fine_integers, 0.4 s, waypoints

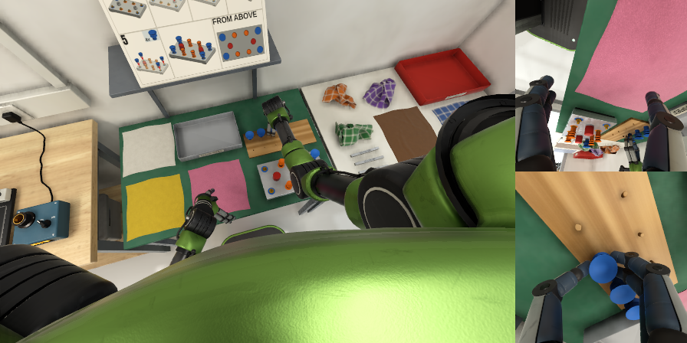R 619 -232 838, -8 4 -100, -89 45 9, 23, tips 0 -20 143, 12 21 145, -12 19 146. L 301 82 882, 12 -32 -94, 94 35 0, 126, tips 0 75 145, 12 -74 147, -12 -74 147. Base. Head -15 69. Camera 87 -14 1730, 35 -9 -93, -26 -97 0
61914,-23171,83842,16231,-26281,-1147,2274,0,-1966,14316,1152,2112,14549,-1151,1923,14572,30067,8247,88220,16219,23280,-2866,12610,0,7517,14544,1151,-7406,14654,-1152,-7406,14655,0,0,0,-2602,11993

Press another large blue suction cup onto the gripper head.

61919,-23168,83857,16233,-26282,-1145,338,0,602,13134,1152,-145,13693,-1151,-472,13644,30068,8253,88219,16218,23276,-2861,12610,0,7518,14543,1151,-7410,14652,-1152,-7410,14652,3,0,1,-2596,11991
